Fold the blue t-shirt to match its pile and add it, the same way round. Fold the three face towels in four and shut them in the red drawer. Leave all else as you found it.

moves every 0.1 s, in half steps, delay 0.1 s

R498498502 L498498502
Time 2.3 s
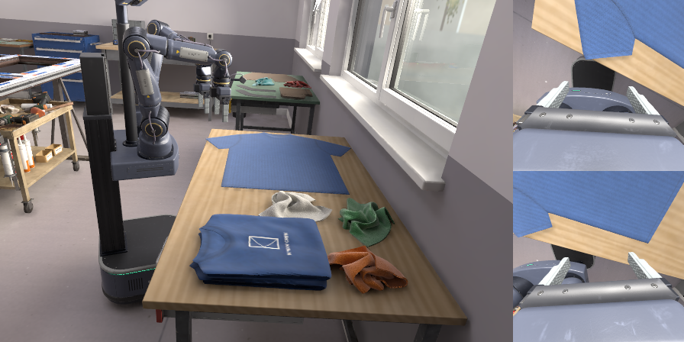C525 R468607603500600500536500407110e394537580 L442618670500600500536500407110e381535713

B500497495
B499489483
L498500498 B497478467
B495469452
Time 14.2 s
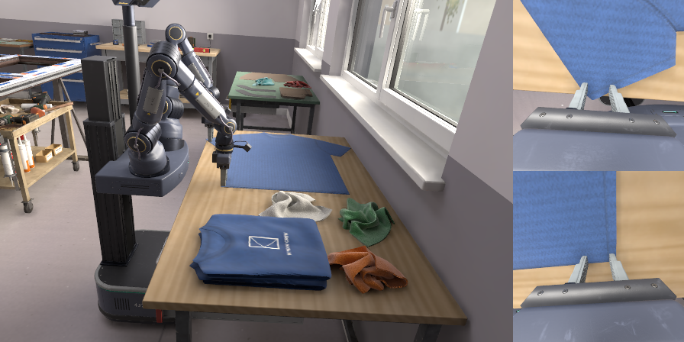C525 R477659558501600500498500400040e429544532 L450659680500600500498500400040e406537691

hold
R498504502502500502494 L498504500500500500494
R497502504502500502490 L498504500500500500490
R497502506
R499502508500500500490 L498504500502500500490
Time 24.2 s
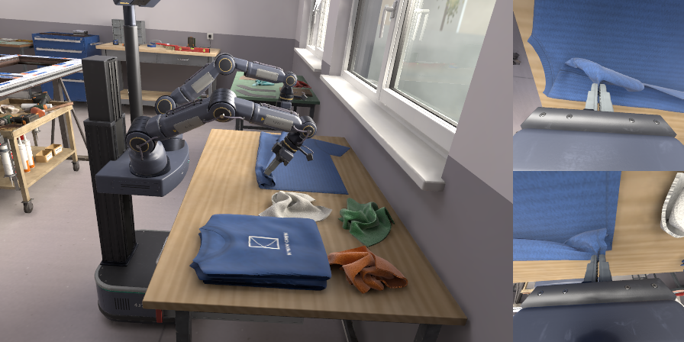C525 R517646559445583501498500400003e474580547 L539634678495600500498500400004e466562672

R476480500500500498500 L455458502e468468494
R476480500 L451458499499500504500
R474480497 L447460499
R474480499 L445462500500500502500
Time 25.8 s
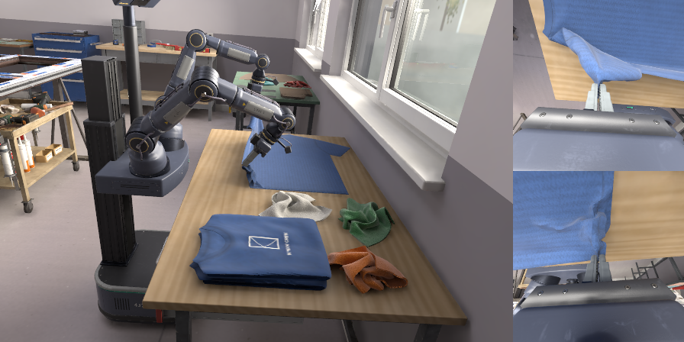C525 R496639558441581501498500400003e459562541 L502617679484599500499500400004e433540678

R529512499499500506500 L563534499500500502500
R527512499499500504500 L559534500499500504500
R522512500499500504500 L551536501499500504500
R516514499499500506500 L545538500499500504500
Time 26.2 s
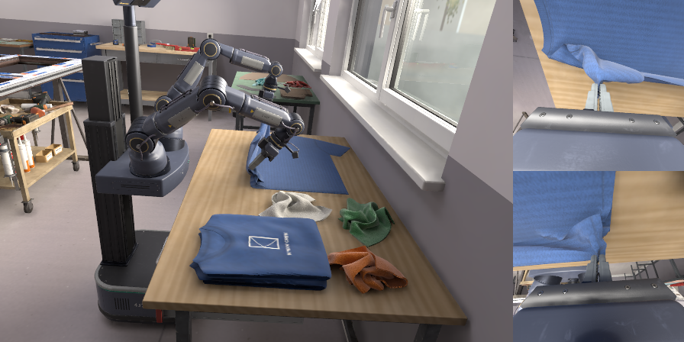C525 R502642558438578501498500400003e466569543 L515624679480598500499500400004e449547674

R514514500499498506500 L543538500501500506500
R512516500501500506500 L540542501501500506500
R512518500501500504500 L538546501501500506500
R510518500499500504500 L533546500499500506500
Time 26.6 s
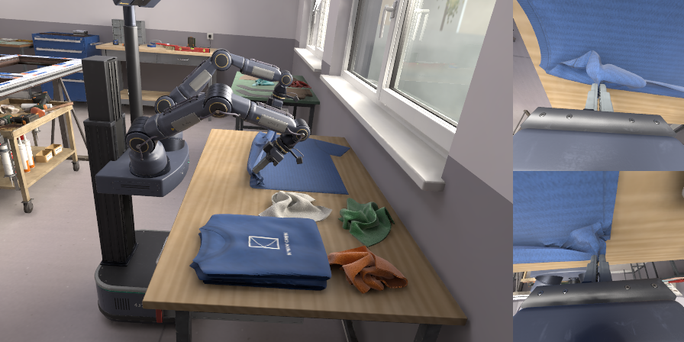C525 R506646558434575501498500400003e471575545 L525634679476597500499500400004e461558672

R510520500499500504500 L531550499499500506500
R508520499 L526550501501500504500
R508522499500500502500 L522552500501500504500
R508524499 L518552499
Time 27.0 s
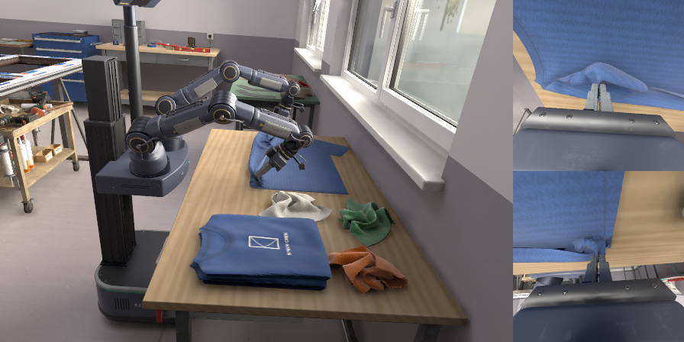C525 R509650558432573501498500400003e474581546 L532645679471596501499500400004e471570671

R506524499 L516554499500500502500
R502520500 L512544500
R500514500 L508532499
R500506500 L502516500500500500500
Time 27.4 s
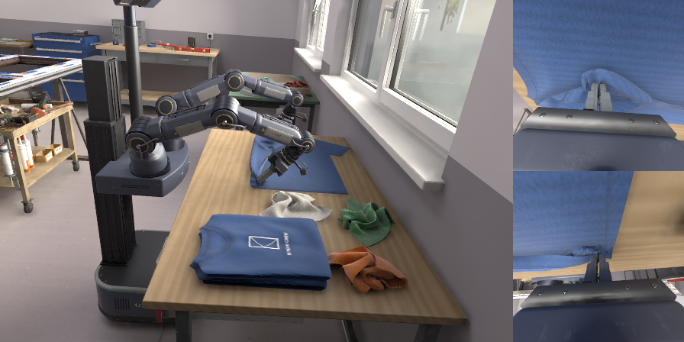C525 R510655558432573501498500400003e476586547 L536655678469595500499500400004e477580671

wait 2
R498502500
R498500500 L498496500
R498496500500500498500 L496484499
R498490500 L494468501500500498500
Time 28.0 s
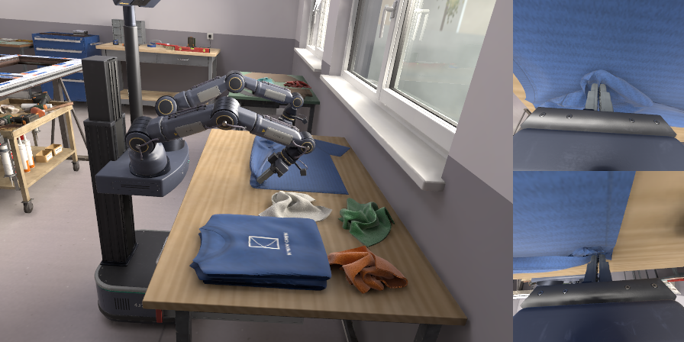C525 R510655558431573501498500400003e477587547 L536657678469595500499500400004e478581671

R496482499501500496500 L490450500501500496500
R494478501501500496500 L486438500499500496500
R492476501499500496500 L480434500499500496500
R492476501499500496500 L476436500501500494500
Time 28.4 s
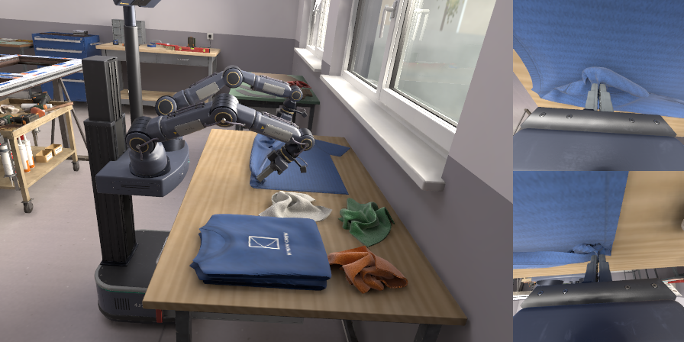C525 R510653558433574501498500400003e475583547 L534647678471596500499500400004e474574671

R492476501501500496500 L474440499501500494500
R490476500501500496500 L472440499e468458494
R487478502501500496500 L469444501499500496500
R487478502499500494500 L465448500
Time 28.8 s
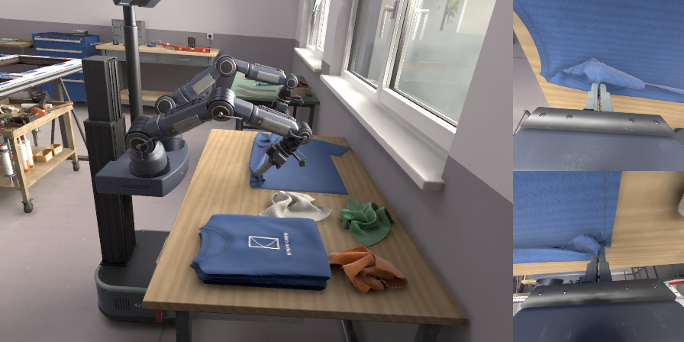C525 R508648558435576501498500400003e472578546 L529634679475597500499500400004e466563671

R486476501499500492500 L459446501501500496500
R484478501500500490500 L453446500501500496500
R482478501501500492500 L447448499501500494500
R479478502501500492500 L443454500499500494500
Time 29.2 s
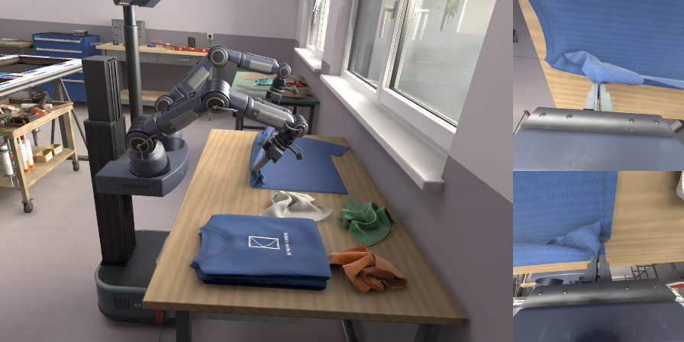C525 R506643558440580501498500400003e467571544 L521623679479598500499500400004e456553672

R477484502499500492500 L443466502
R477488502499500492500 L443478500501500496500
R479492502500500490500 L441488500501500494500
R477494502500500490500 L437496499499500494500
